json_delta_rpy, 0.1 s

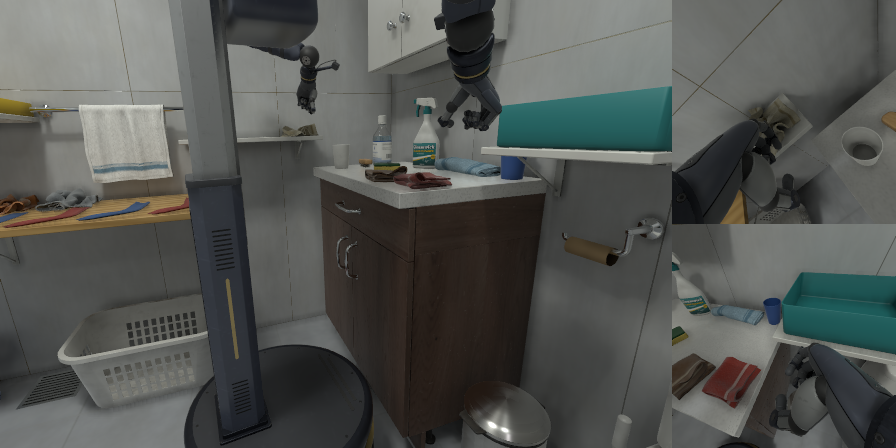R 370 -248 1003, -2 60 -80, 99 -8 -9, 18, tips 17 24 106, 17 70 108, 7 43 74, -10 41 66, -22 39 60. L 327 524 1082, 0 0 -100, -20 -98 0, 25, tips 17 -19 106, 17 -74 108, 6 -44 74, -10 -40 66, -21 -39 60. Base. Camera -162 -812 1000, 38 89 -26, 91 -41 -3

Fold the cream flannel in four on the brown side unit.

{"left": {"position": {"x": -12.0, "y": 15.0, "z": -1.3}, "rotation": {"roll": -0.2, "pitch": 0.4, "yaw": 3.1}}}
